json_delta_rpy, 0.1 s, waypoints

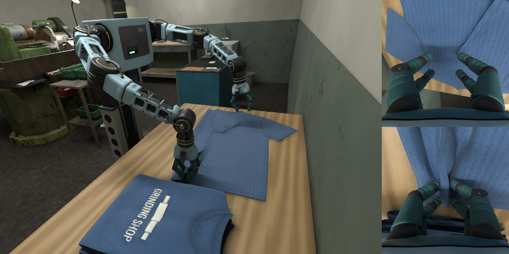R 546 -329 23, -5 -1 -100, 97 25 -5, 5, tips 19 -8 132, 19 13 132, -19 11 131, -19 -12 131. L 635 145 110, 20 1 -98, -98 -6 -20, 42, tips 19 29 131, 19 -29 131, -19 -29 131, -19 29 131. Base. Camera 858 -833 536, -43 77 -47, 89 46 -6

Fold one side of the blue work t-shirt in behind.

{"right": {"position": {"x": -3.9, "y": -1.1, "z": 0.9}, "rotation": {"roll": 0.1, "pitch": 0.1, "yaw": 0.0}, "grip": 0.00, "thumb": {"thumb_x": 0.0, "thumb_y": 7.7, "thumb_z": -0.6}, "index": {"index_x": 0.0, "index_y": -8.2, "index_z": -0.4}, "middle": {"middle_x": 0.0, "middle_y": -6.0, "middle_z": 0.0}, "ring": {"ring_x": 0.0, "ring_y": 6.0, "ring_z": 0.0}}, "left": {"position": {"x": 0.2, "y": -0.6, "z": -0.5}, "thumb": {"thumb_x": 0.0, "thumb_y": -0.2, "thumb_z": 0.0}, "index": {"index_x": 0.0, "index_y": -0.4, "index_z": -0.2}, "middle": {"middle_x": 0.0, "middle_y": -0.5, "middle_z": -0.2}, "ring": {"ring_x": 0.0, "ring_y": 0.9, "ring_z": 0.1}}}
